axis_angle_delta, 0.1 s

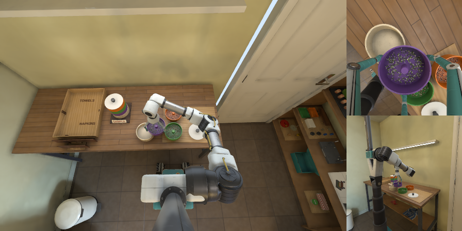R 428 126 107, 0 1 -100, 46 -89 0, 137, tips 0 -74 200, 65 39 200, -65 38 200. Base. Camera 37 -5 1167, 41 0 -91, -1 -100 0

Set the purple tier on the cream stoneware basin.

position: -0.9 4.2 -0.2; rotation: 0.12 -0.99 0.06 0.2; gripper: 12.2; thumb: 0.0 1.2 0.1; index: -1.8 -1.0 0.2; middle: 1.7 -0.9 0.1
base: 0.0 0.0 0.0
